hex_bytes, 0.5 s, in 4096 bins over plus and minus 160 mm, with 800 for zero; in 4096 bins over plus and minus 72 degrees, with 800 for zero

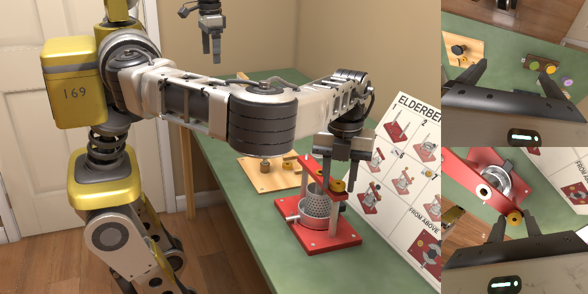R 230 461 705, 1 100 0, 94 -1 -35, 38. L -37 323 1229, 0 100 0, -28 0 96, 110. Base. Camera 1417, -1 46 89, 100 3 0

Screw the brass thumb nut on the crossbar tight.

7FE8057FE80B8072D3A6D800800800800800800000800800800
